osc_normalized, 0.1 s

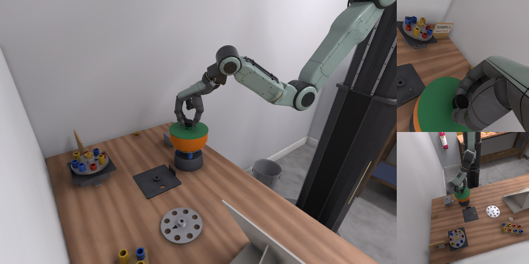R 698 -83 1053, 0 0 -100, 67 -74 0, 24, tips 20 35 148, 31 78 150, 7 77 149, -13 52 67. Base. Camera 922 596 1401, -31 -82 -48, -94 34 3

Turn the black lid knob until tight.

[0.000, 0.000, 0.000, 0.003, -0.004, -0.254, 0.84, 0.000, 0.000, 0.000, 0.000, 0.000, 0.000, 0.000, 0.000, 0.000, 0.000, 0.000, 0.000, 0.000, 0.000, 0.000]
